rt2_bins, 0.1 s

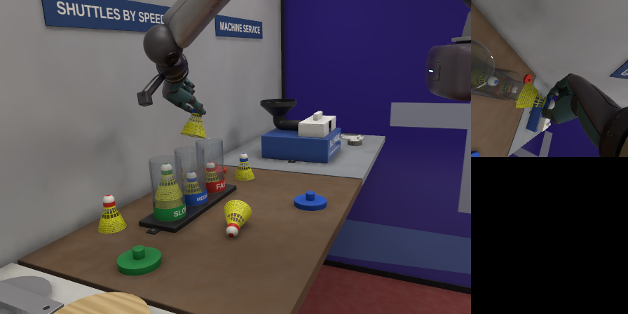R 662 -51 1049, -36 -65 -66, 89 -46 -3, 12, tips 14 29 125, 15 67 125, 7 44 68, -10 41 60, -21 40 55. Base. Camera 229 798 1172, 35 -90 -25, -93 -36 -4

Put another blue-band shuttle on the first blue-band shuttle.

0 129 129 127 126 128 127 255 128 128 128 128 128 128 128 128 128 128 128 128 128 128 128 128 128 128
